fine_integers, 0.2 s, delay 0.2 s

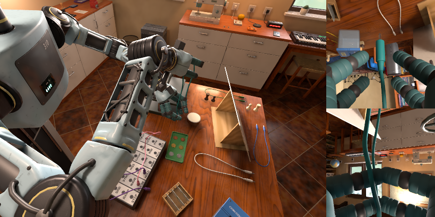R 554 6 1231, 61 62 -50, -71 70 0, 0, tips 19 -3 107, 19 6 110, -19 5 108, -19 -4 108. L 544 -23 1021, 56 -49 -66, 71 70 7, 27, tips 19 22 131, 19 -22 131, -19 -22 131, -19 21 131. Base. Camera 411 -461 1520, 10 68 -72, 99 -9 5
55356,635,123093,-8180,19661,4784,0,1856,-316,10699,1857,560,10974,-1857,477,10815,-1857,-436,10793,54424,-2261,102129,9266,21263,-3193,2744,1852,2200,13130,1857,-2164,13077,-1857,-2222,13118,-1857,2137,13073,0,0,0

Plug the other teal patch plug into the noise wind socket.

55368,618,123095,-8182,19662,4779,0,1854,748,9626,1857,-1437,8715,-1857,-1430,8960,-1857,1399,8935,54380,-2137,101972,9266,21265,-3191,2796,1852,2223,13135,1857,-2201,13086,-1857,-2236,13081,-1857,2261,13101,5,6,2
